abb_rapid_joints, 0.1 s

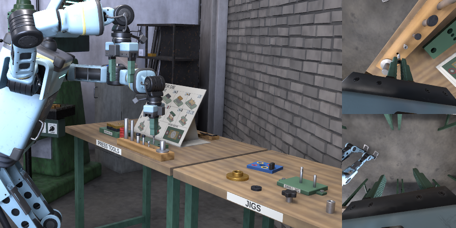R joints 12 125 26 93 124 -97 -30, 429 -455 369, 0 -1 -100, 73 -68 1, 74. L joints 113 -5 -91 57 -91 88 32, 557 -66 104, 0 0 -100, 50 87 0, 11. Torso joints 422. Base. Camera 477 -2015 514, 8 98 -17, 100 -7 2
T_ROB_R: MoveAbsJ [11.9,125.0,25.7,92.7,124.2,-96.7,-30.2], vmax, fine, tool0;
T_ROB_R: g_MoveTo 73.9;
T_ROB_L: MoveAbsJ [113.1,-5.1,-91.3,57.1,-90.9,87.9,32.2], vmax, fine, tool0;
T_ROB_L: g_MoveTo 10.5;
Set_torso [421.6];
Set_base [0.0,0.0,0.0];

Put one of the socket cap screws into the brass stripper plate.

T_ROB_R: MoveAbsJ [11.9,125.1,25.8,92.6,124.3,-96.7,-30.1], vmax, fine, tool0;
T_ROB_L: MoveAbsJ [116.6,2.8,-91.6,67.8,-88.0,88.9,45.9], vmax, fine, tool0;
T_ROB_L: g_MoveTo 0.1;
Set_base [-0.1,0.0,0.0];
